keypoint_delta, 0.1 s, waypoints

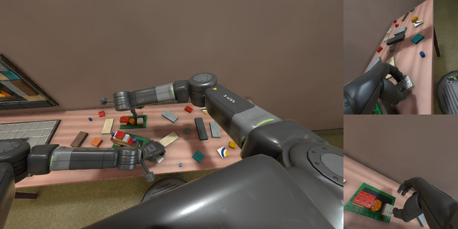R -194 555 426, 0 100 -1, 8 1 100, 43, tips 15 18 124, 24 75 126, 6 75 125, -10 39 63, -21 39 57. L -72 641 195, 0 100 0, -71 0 -70, 26, tips 15 -26 124, 24 -67 125, 6 -67 125, -11 -42 56, -22 -42 51. Base. Head -20 54. Camera 663, 0 81 59, 100 0 0

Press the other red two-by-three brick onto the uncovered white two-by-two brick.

R556501514497500505507500495t500500500i500500500m500499500r500501502l500500501 L500500500511500508490500489t502479494i499512497m499509497r500500500l500500500 B500500500 E501499
